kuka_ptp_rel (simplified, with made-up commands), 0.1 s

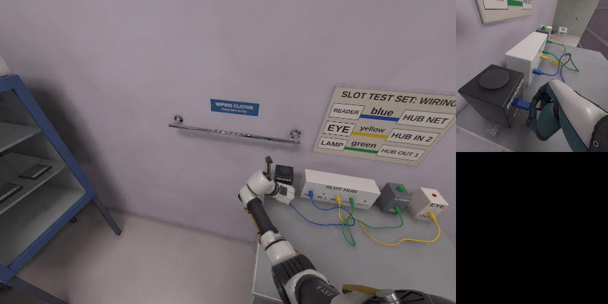R joints 21 10 69 -36 -89 132, 481 -458 42, 40 -28 -87, -58 -81 0, 0, tips 16 38 104, 19 53 107, 7 44 65, -10 41 57, -21 41 52. Torso joints 411. Base. Camera 70 -32 706, 73 -29 -62, -37 -93 0

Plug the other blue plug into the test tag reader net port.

PTP_REL {A1 0.12, A2 -0.01, A3 -0.22, A4 -0.02, A5 0.08, A6 0.03}
SET_ring({ring_x -1.0, ring_y 0.8, ring_z -0.4})
